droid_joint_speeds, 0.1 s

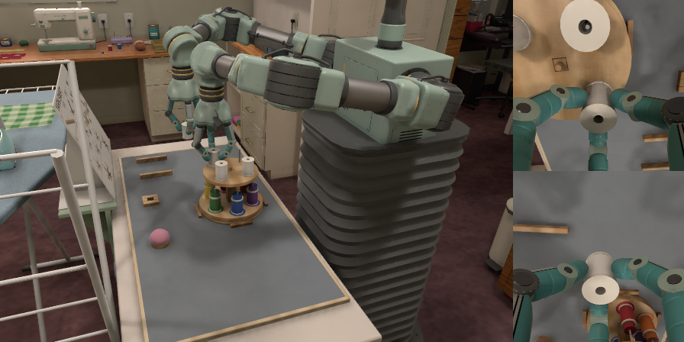R joints 107 40 -103 96 -110 104 48, 520 -226 162, 0 0 -100, -89 46 0, 25, tips 0 -19 146, 19 11 146, -17 11 146. L joints 104 7 -98 87 -108 102 70, 488 -37 160, 0 0 -100, 91 41 0, 25, tips 0 21 145, 18 -10 146, -18 -11 145. Torso joints 368. Base. Camera 723 910 638, -31 -82 -48, -94 34 2

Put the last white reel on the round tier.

[0.00, 0.00, 0.00, 0.00, 0.00, 0.00, 0.00, 0.93, 0.000, 0.000, 0.000, 0.000, 0.000, 0.000, 0.000, 0.000, 0.000, 0.00, 0.00, 0.00, 0.01, 0.00, 0.00, 0.01, 0.93, 0.000, 0.000, 0.000, 0.000, 0.000, 0.000, 0.000, 0.000, 0.000, 0.000, 0.000, 0.000, 0.00]
